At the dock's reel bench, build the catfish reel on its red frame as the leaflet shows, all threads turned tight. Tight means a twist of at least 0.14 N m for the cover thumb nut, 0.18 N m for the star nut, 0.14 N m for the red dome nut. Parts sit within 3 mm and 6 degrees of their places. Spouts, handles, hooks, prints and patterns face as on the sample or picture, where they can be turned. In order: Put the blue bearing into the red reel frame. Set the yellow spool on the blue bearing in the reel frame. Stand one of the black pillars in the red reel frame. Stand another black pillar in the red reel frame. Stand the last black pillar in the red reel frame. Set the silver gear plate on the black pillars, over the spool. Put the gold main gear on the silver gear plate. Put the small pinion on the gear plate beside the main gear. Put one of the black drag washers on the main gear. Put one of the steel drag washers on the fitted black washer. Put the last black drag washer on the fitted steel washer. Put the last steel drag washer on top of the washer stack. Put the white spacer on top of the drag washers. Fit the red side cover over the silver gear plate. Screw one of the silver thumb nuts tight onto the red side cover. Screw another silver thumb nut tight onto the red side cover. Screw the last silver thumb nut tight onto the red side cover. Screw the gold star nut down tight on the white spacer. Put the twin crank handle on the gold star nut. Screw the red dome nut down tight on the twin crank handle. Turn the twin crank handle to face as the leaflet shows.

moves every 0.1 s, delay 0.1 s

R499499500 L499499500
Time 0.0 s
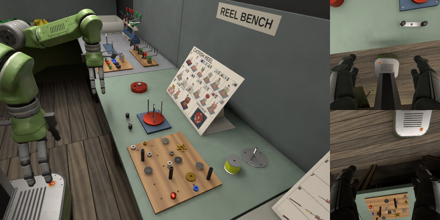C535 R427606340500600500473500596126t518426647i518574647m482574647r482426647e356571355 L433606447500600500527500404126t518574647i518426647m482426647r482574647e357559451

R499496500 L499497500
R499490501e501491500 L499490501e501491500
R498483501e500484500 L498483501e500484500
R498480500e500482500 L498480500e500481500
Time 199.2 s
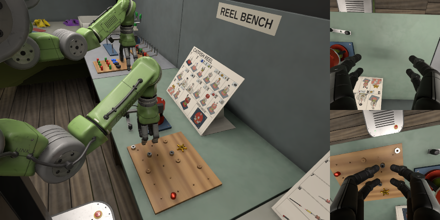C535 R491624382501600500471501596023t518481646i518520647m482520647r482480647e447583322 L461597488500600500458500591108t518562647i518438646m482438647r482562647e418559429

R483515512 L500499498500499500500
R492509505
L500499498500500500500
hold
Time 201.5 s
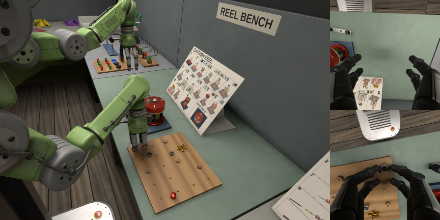C535 R482641388500600500472500596023t518481646i518520647m482520647r482480647e446589322 L461597488500600500458500591108t518562647i518438646m482438647r482562647e418559429

R500500499
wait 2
R499500499500501500500t500504500i500495500m500495500r500505500
hold
Rt500504500i500495500m500495500r500505500
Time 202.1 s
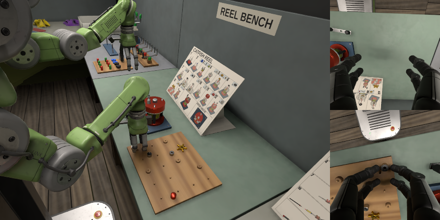C535 R482641388500600500473500596022t518481646i518519647m482519647r482481647e445590322 L461597488500600500458500591108t518562647i518438646m482438647r482562647e418559429

R500499499t500504500i500495500m500495500r500504500
Rt500501500i500496499m500497499r500503499
Rt500505498i500492497m500493497r500507497
Rt500508496i500487494m500489495r500511495
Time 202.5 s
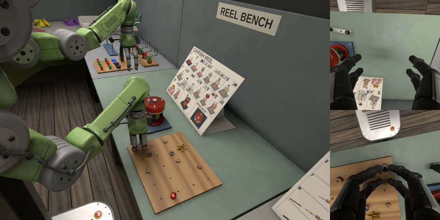C535 R483641388500600500473500596015t518484647i518516647m482513646r482487646e445590322 L461597488500600500458500591108t518562647i518438646m482438647r482562647e418559429

R499499499
R499494499t500509496i500487494m500493497r500507497
R499487499t500508497i500489496m500497499r500504499
R500478499t500505499i500494499m500501501r500499501
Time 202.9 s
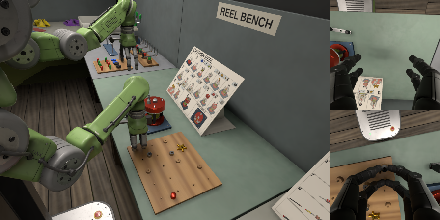C535 R482641388500600500473500596013t518485646i518514646m482506643r482493643e445590322 L461597488500600500458500591108t518562647i518438646m482438647r482562647e418559429

R501470500500498500500t500504499i500495499m500502501r500498501
R505462506500494500500t500505499i500494498r500499501
R511458515500489500500i500491497m500499500r500501500
R519463526500481500500i500493497m500499500r500501500
